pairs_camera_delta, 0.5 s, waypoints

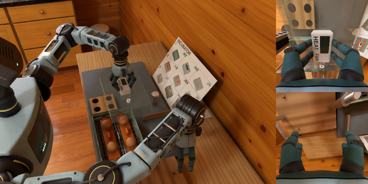R 150 211 802, 0 74 68, -12 -67 73, 112, tips 19 -66 131, 19 66 131, -19 66 131, -19 -66 131. L -70 -34 1081, 3 70 71, 95 -23 19, 41, tips 19 29 130, 19 -29 131, -19 -29 131, -19 29 131. Base. Camera 925, 0 -74 -68

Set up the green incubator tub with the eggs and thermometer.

R: position x=+0 y=+0 z=+0 rotation rx=+0.1 ry=+0.1 rz=-0.1 | L: position x=-20 y=+113 z=-111 rotation rx=+0.5 ry=+1.0 rz=-0.4 grip=-15 thumb thumb_x=+0 thumb_y=-23 thumb_z=-7 index index_x=+0 index_y=+33 index_z=-13 middle middle_x=+0 middle_y=+33 middle_z=-13 ring ring_x=+0 ring_y=-34 ring_z=-14 | base forward=+0 left=+0 turn_left=+0.0
